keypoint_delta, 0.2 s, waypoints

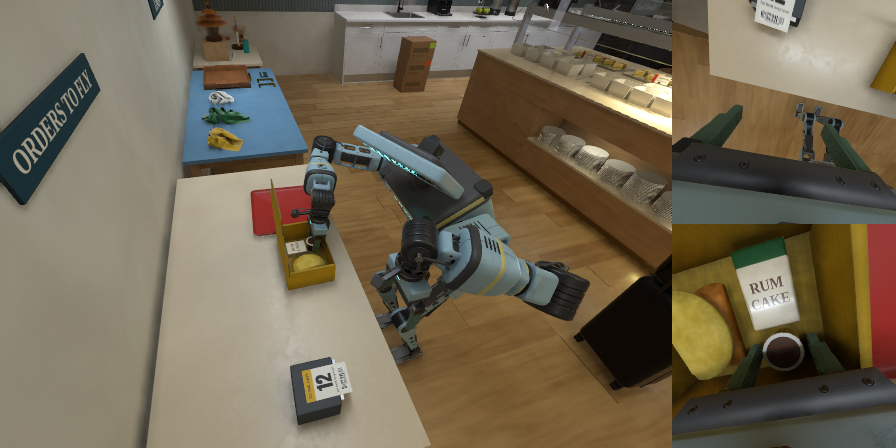R -45 862 822, -15 99 -4, -28 0 96, 62. L 182 630 414, 0 100 0, -30 0 95, 110. Base. Camera 893, 3 68 73, 100 -5 0

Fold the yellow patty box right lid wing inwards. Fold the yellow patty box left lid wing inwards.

R500491500 B500500500
